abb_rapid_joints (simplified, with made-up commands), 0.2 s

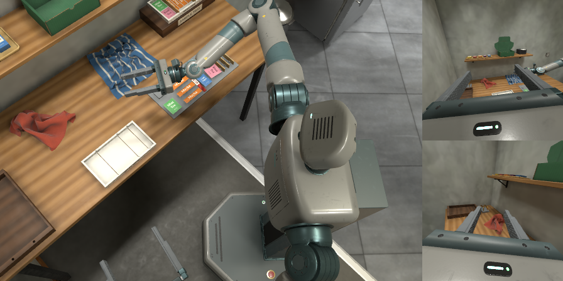R joints -9 82 -21 124 -50 -29 -57, 606 -429 317, 97 22 -8, 22 -97 -3, 68. L joints 37 48 4 133 -85 60 7, 526 196 589, 51 -86 -7, -85 -52 11, 128. Torso joints 880. Base. Camera 409 314 1496, -9 -40 -91, -100 4 8
T_ROB_R: MoveAbsJ [-8.6,82.1,-20.6,124.4,-49.9,-29.5,-57.2], v10, fine, tool0;
T_ROB_R: g_MoveTo 67.6;
T_ROB_L: MoveAbsJ [37.1,48.0,3.7,133.3,-85.3,60.3,6.8], v10, fine, tool0;
T_ROB_L: g_MoveTo 128.0;
Set_torso [879.8];
Set_base [0.0,0.0,0.0];

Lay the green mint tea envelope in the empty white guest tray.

T_ROB_R: MoveAbsJ [-9.5,77.5,-25.9,126.6,-42.4,-44.6,-68.2], v300, fine, tool0;
